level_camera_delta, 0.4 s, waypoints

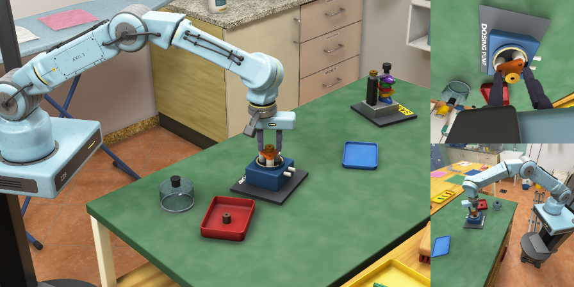R 80 810 1456, 0 100 -1, 99 0 -16, 32. Base. Camera 920, -2 48 88, 100 5 0

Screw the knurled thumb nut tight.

R505500491500423500500
